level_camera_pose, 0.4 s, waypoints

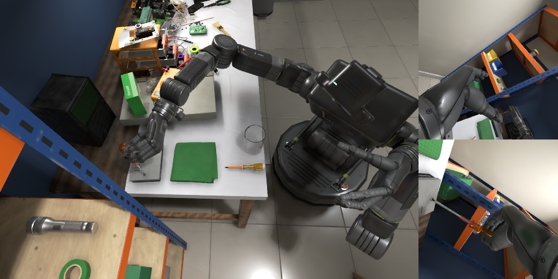R -270 583 309, -90 19 -38, 41 10 -91, 15, tips 15 30 124, 20 59 125, 4 60 124, -12 59 121, -28 57 110. L 252 482 194, -97 -5 22, 22 -8 97, 96, tips 15 12 123, 21 -106 124, 4 -106 125, -13 -107 122, -28 -104 102. Camera 1530, -6 86 51, 100 7 0
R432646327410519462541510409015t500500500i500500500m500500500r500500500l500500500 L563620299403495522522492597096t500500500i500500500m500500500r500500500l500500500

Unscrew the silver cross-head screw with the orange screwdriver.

R432647328431519430572510432000t505543478i500470483m501493497r501495498
